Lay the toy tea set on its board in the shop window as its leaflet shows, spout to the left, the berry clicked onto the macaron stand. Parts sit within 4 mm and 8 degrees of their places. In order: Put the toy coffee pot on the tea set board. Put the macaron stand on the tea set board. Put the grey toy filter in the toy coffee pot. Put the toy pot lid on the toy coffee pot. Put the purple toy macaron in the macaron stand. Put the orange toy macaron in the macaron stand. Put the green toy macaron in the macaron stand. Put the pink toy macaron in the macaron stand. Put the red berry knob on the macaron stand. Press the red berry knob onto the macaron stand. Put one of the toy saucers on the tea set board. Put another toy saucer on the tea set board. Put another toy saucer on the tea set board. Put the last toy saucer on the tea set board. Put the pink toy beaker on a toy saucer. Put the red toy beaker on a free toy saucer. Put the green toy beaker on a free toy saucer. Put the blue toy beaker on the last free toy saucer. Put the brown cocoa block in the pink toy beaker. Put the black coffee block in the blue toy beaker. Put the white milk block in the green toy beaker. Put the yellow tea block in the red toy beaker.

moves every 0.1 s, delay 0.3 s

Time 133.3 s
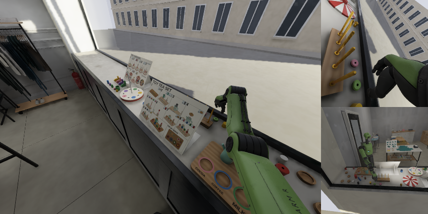C539 R599620388528596500499500600049t515515624i524578625m506579625r490541566e566583296

R500518500e500521500
R500513500e500518501
hold
hold
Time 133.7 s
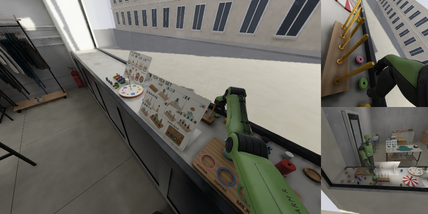C539 R599621388528596500499500600049t515515624i524578625m506579625r490541566e566583296

hold
hold
hold
R500506500t500501500
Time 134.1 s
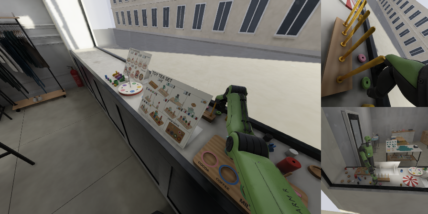C539 R599619388528596501499500600049t515515624i524578625m506579625r490541566e566583296

R501512500t500506500i500497500m500498500r500500499
R501518500t500501500i500499500m500499500
R501519500t500504500i500498500m500498500
R500516500t500498500i500501500m500500501
